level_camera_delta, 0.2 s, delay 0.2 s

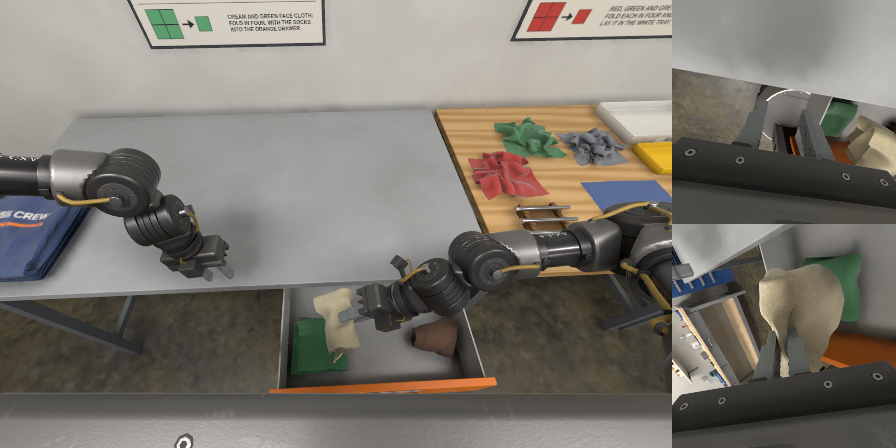R 24 591 184, -72 69 -4, 69 72 3, 10. L -264 585 279, 14 99 0, 99 -14 5, 39. Base. Head 0 54. Camera 1487, 0 81 58, 100 0 0

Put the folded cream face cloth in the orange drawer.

R509518501500500500496 L500500500 B500500500 E500500
